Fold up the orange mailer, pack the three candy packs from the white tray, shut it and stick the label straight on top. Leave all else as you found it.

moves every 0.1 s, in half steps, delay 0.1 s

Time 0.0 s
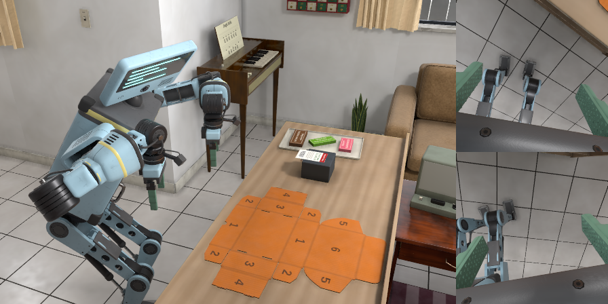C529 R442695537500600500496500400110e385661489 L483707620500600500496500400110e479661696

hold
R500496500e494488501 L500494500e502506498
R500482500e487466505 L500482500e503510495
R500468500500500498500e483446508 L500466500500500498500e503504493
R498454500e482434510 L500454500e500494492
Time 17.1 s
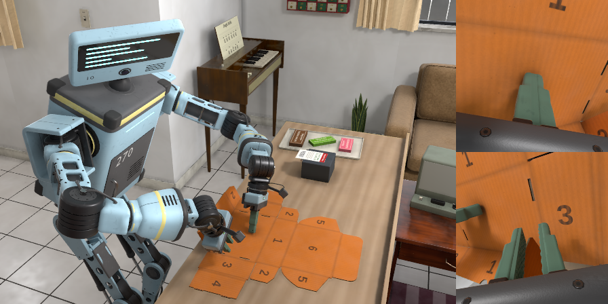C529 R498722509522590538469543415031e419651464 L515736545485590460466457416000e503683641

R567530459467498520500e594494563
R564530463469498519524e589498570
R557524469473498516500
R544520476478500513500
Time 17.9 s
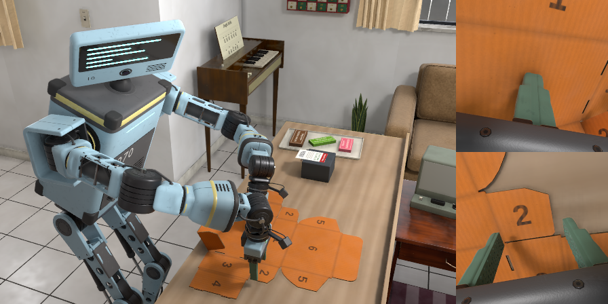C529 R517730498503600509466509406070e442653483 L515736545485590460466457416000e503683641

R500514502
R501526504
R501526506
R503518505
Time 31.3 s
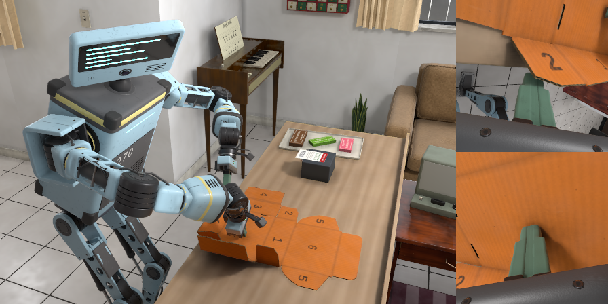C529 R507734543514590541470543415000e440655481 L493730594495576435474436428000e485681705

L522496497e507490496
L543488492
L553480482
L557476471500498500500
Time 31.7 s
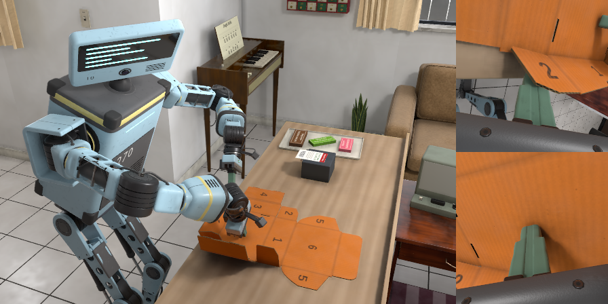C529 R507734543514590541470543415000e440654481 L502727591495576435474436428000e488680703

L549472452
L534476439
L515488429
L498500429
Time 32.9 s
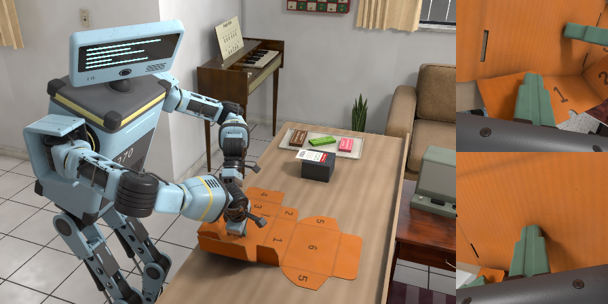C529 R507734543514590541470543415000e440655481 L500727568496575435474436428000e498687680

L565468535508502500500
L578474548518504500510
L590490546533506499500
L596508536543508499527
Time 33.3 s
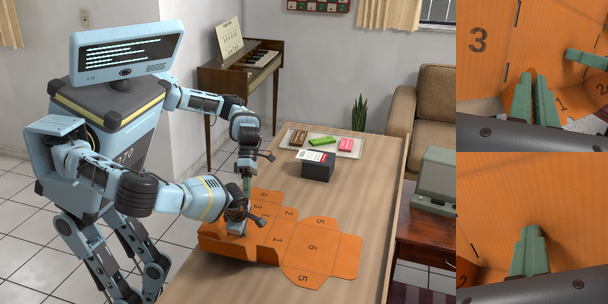C529 R507734543514590540470543415000e440654481 L516722577495584446472447420010e501679681

L591520514543506499500e533466425
L583526496540504497531e529470411
L579530488538502494500
L575530485536502494524
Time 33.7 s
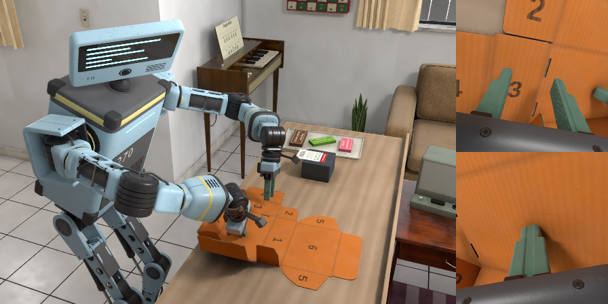C529 R507734543514590541470543415000e440655481 L537728578495597477468476408062e507673662

L564524486532502495500
L551520489525500494500
L530512495513500495500
L510506498505500497500
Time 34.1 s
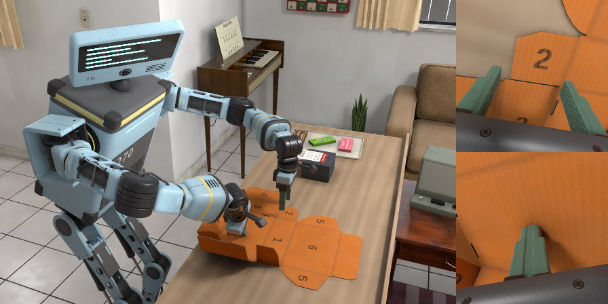C529 R507734543514590541470543415000e440655481 L545731576497600491467491406070e508671646

hold
L502502498500500500500
L502502500
L502504500
L501514496
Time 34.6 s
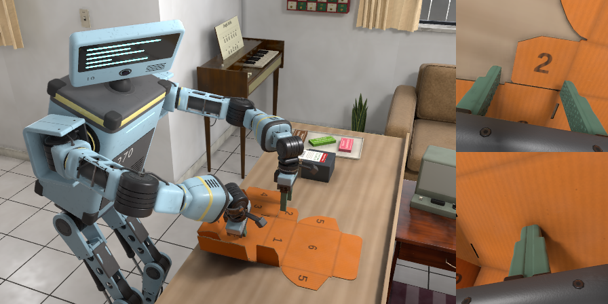C529 R507734543514590541470543415000e440655481 L545731576497600492467491406070e508671646

L500526492
L500526492
L501518494
L497510488
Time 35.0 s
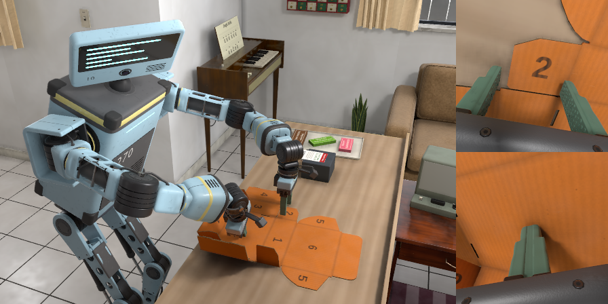C529 R507734543514590541470543415000e440655481 L545735575497600492467491406070e507673644

L494506483
L497502486
L499500494
L499490494494502501500
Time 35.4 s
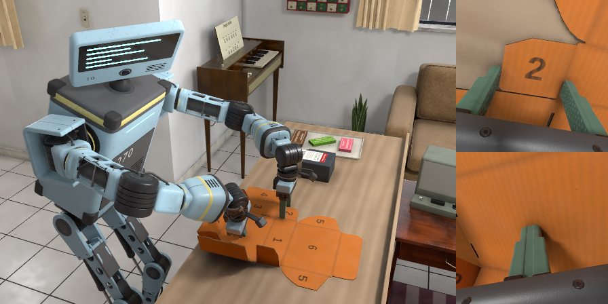C529 R507734543514590540470543415000e440654481 L545736573497600492467492406070e507673642

L499480494491502504500
L498470492485500505500
L497462488479500507496e504490528
L497456484472500510500
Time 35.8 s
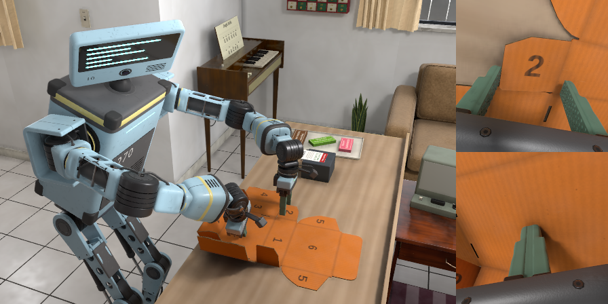C529 R507734543514590540470543415000e440654481 L545731572495599485467484407070e507672647

R498516500 L493448479464500514489
L490452472458500515500
L483456463453502519487
L481470451455502518500
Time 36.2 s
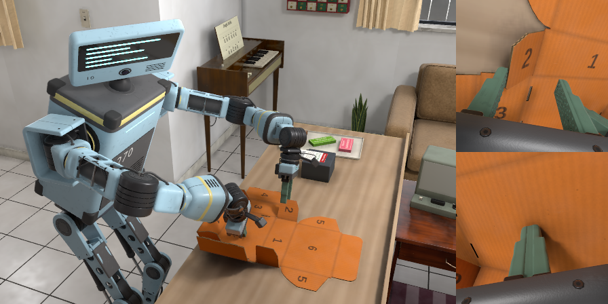C529 R507734543514591540469542415000e440654481 L543718567484588455470452417043e507674654

L478490439460500515492
L476518438472500510500
L479540443487500505500e492528471
L484562454500500502500e492520465
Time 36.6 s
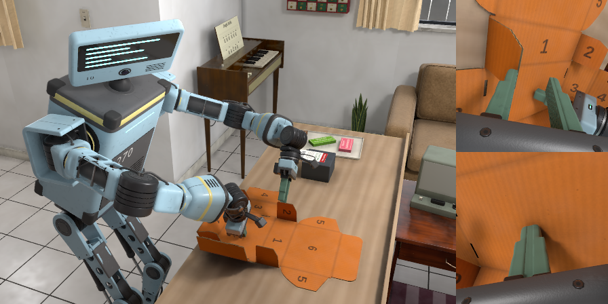C529 R507734543514590540470543415000e440654481 L538719555478575438474434429035e505681651

L489558459506500499500
L493544471509500496500
L494538483511500495497
L498522492
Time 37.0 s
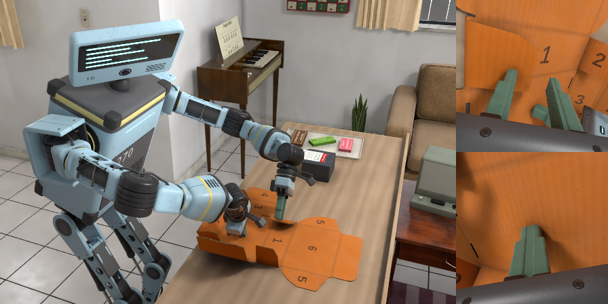C529 R507734543514590540470543415000e440654481 L536730548480579443473439425032e504683643

L502502500
L507478515
L513456530
L519440547502500500500
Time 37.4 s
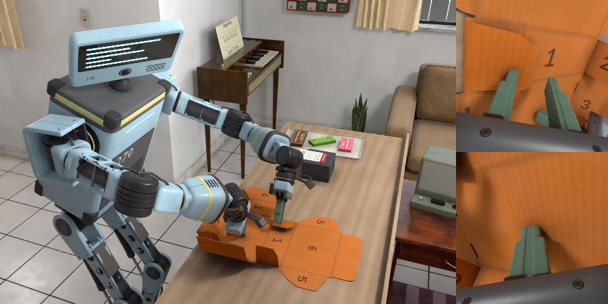C529 R507734543514590540469543415000e440654481 L537725552480580443473440425032e505681646

L521436559508500498505
L521450575517500494500
L516470589525500492512e510460555
L503496598529500492500e506468562
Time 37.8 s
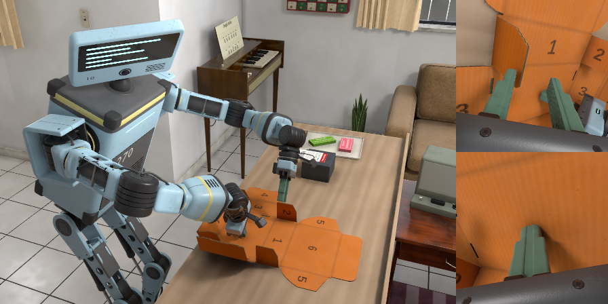C529 R507734543514590540470543415000e440654481 L541715565483585451471448420044e507673657

L494514600529500492506e498480566
L485528600528500490500
L481534597528500490506
L472546588529500492500
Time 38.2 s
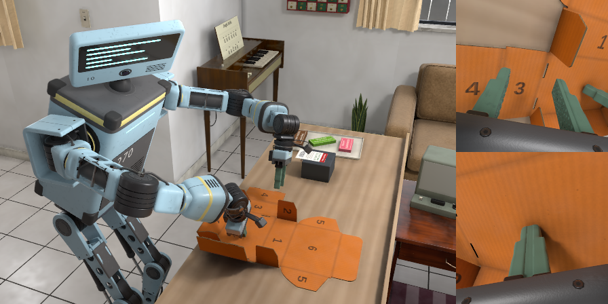C529 R507734543514591540470543415000e440654481 L537719590491596473468471410056e506670672

L470556576525500492503
L471554562521502493500
L476544546518500496500
L487524525510500498500
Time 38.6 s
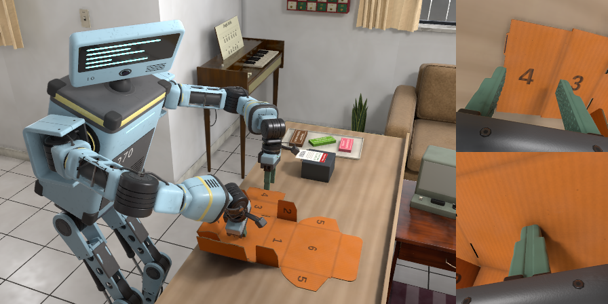C529 R507734543514591540470542415000e440654481 L531728603496599488466487407059e503672680

hold
hold
L502502498
hold
hold
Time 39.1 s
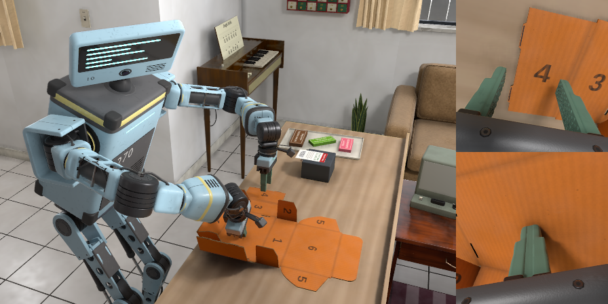C529 R507734543514590540470543415000e440654481 L530730605497599490466490406059e503672681

L502502500
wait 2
L503516495
L504530491500502500500
L502530491
L501520494
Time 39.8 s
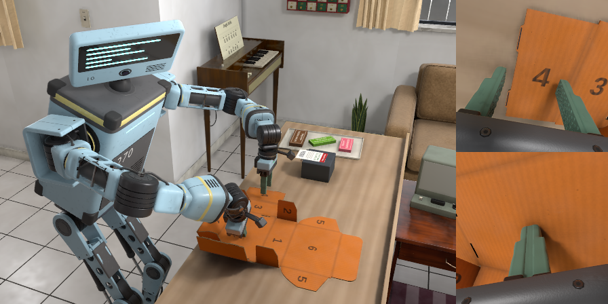C529 R507734543514590540470543415000e440654481 L530734604497599490465490407059e503674680

L497512488
L494504483
L495504485
L498502492
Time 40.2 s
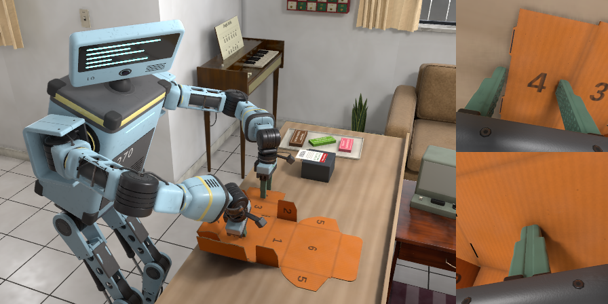C529 R507734543514591540470542415000e440654481 L530736602497600491466491407060e503675678

L498494492495500503500e500492502
L498484492491500504500
L498472490487500505500
L497464486483502506500
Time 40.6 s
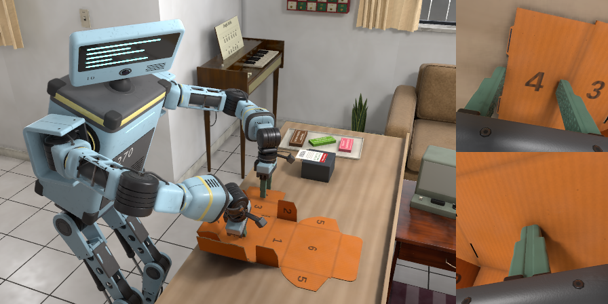C529 R507734543514591540470542415000e440654481 L530734602496599488466487407060e503673679

L493454479475502510500
L492450473470500511500
L489452468464500514500
L487454462458502515500
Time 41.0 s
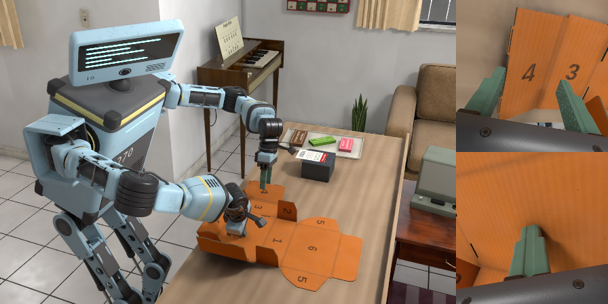C529 R507734543514591540470542415000e440654481 L529723599490595471467469411060e501672684

L487462460460500515500
L488474464470500511500
L492490475481500506500
L498502490491500504500
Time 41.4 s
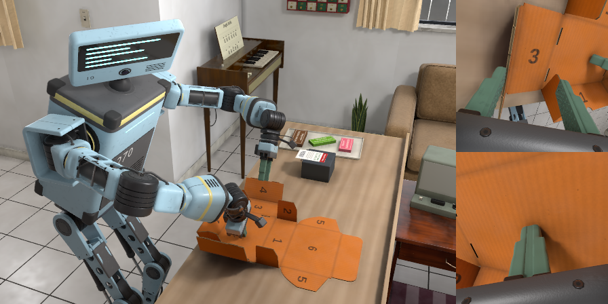C529 R507734543514591540470542415000e440654481 L526715592482584449471446421059e499675687

L507510513491500504500
L513516530483500506505
L517526541477500509500e474512541
L518534545475500510506
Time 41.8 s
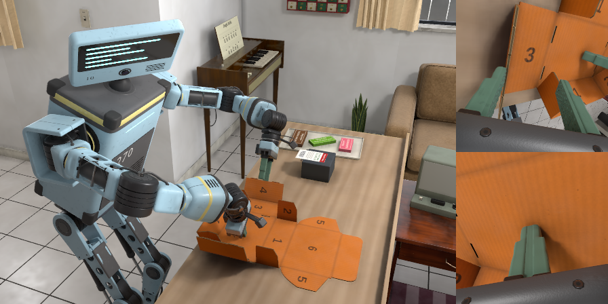C529 R507734543514591540470542415000e440654481 L528717596479579442473438426064e496676693

L517538539475500510500
L515538531475500510500
L509534521481500506500
L505528511487500505500
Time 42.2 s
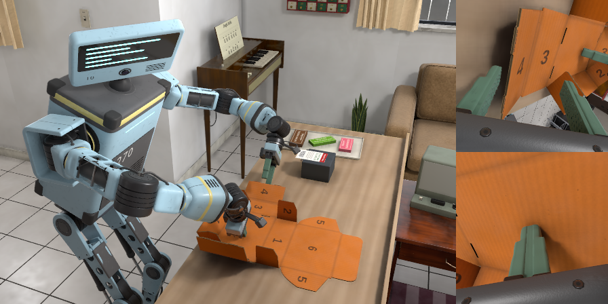C529 R507734543514591540470542415000e440654481 L531726605474564428478424440070e491682697

L503516503
hold
hold
L497500484498500500500
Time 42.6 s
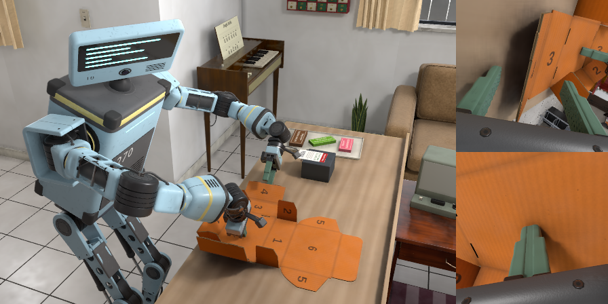C529 R507734543514591540470542415000e440654481 L531728605473562426479422442070e490683697

L491500469496500501500
L487500458
L483498451498500502500
L482492445502500500500
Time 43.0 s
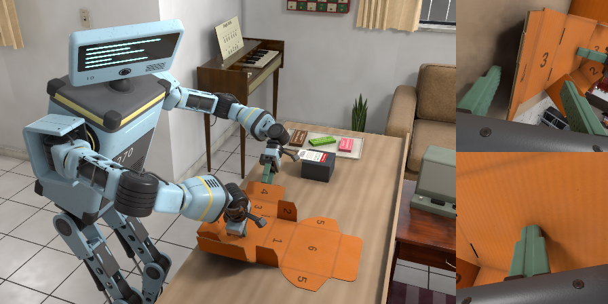C529 R507734543514591540470542415000e440654481 L528727598473560425479420443070e491685694

L481486443508500498500
L485464452513500495500e525474476
L487446462517500494495
L486442456519500492500
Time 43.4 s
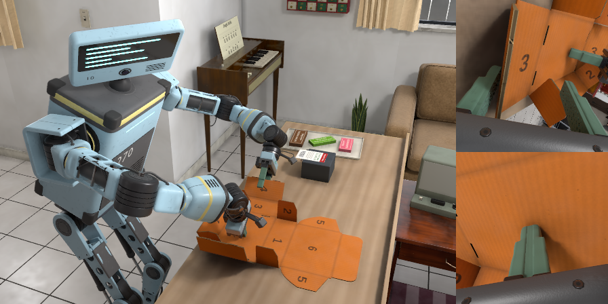C529 R507734543514591540469542415000e440654481 L525721588474567430477425437070e496681689

L482450449521500491496
L479460441521500493500
L477472435521500493496
L477484431521500493500
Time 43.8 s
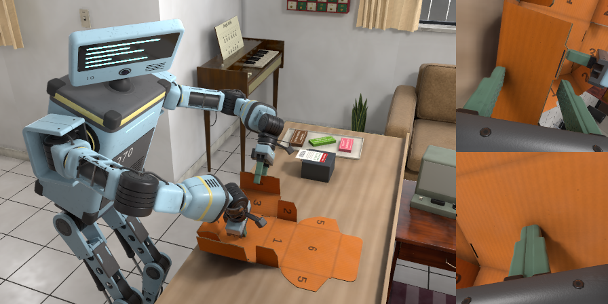C529 R507734543514591540470542415000e440654481 L521711577479578442473438426058e503674677

L477494431521500491497
L481502441519500492500e519478428
L486504454513500495500e512482442
L492504475506500499500e505492468
